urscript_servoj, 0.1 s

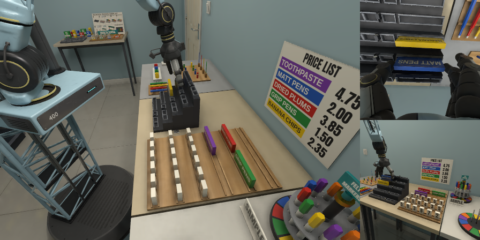R joints -32 21 12 122 -17 27 -57, 504 383 167, 19 9 -98, -41 91 1, 118, tips 0 -73 176, 30 95 177, 0 69 178, -30 94 176. Torso joints 546. Base. Camera 748 -404 525, -23 76 -61, 96 27 -3
servoj([-0.5558, 0.3670, 0.2116, 2.1284, -0.2971, 0.4680, -0.9952])
rq_move(57)
set_thumb([0.000, -0.073, 0.176])
set_index([0.030, 0.095, 0.177])
set_middle([0.000, 0.069, 0.178])
set_ring([-0.030, 0.094, 0.176])
set_torso([0.546])
set_base([0.000, 0.000, 0.0000])

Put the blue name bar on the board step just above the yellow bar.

rq_move(48)
set_thumb([0.000, -0.073, 0.177])
set_index([0.030, 0.091, 0.178])
set_middle([0.000, 0.075, 0.177])
set_ring([-0.030, 0.090, 0.178])
set_base([0.000, 0.000, -0.0001])
